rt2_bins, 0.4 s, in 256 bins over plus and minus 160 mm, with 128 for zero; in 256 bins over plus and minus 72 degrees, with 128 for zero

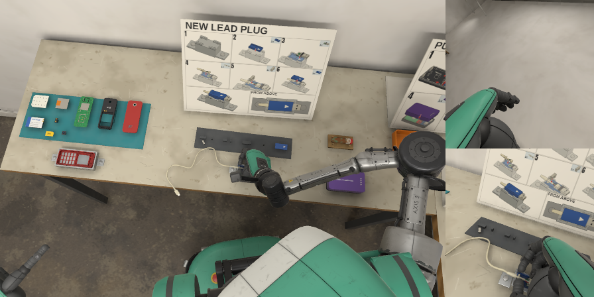R 416 15 22, 7 40 -91, 96 -27 -5, 4, tips 17 32 106, 19 57 107, 7 44 65, -10 42 58, -21 41 52. L 263 548 248, 88 -48 6, -43 -83 -35, 96, tips 15 12 123, 21 -106 124, 4 -106 125, -13 -107 122, -28 -104 102. Camera 166 113 1012, 30 -5 -95, -14 -99 1

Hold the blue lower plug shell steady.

0 127 126 135 124 129 128 231 128 127 129 127 129 128 128 128 128 128 128 128 128 128 128 128 128 128 128 128 128 0 128 128 128 128 128 128 128 128 128 128 128 128 128 128 128
